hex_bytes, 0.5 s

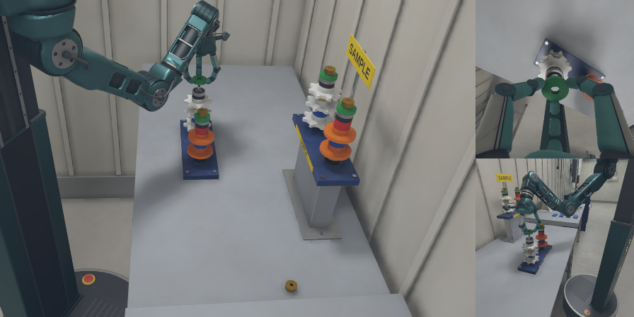R -54 765 1370, -1 100 0, 12 0 -99, 42, tips 0 -29 152, 26 15 152, -25 15 152. Base. Camera 995, 5 62 78, 100 -9 0

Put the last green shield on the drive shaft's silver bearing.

7FF7E4880800800800D19800800800800800800800800800800800800
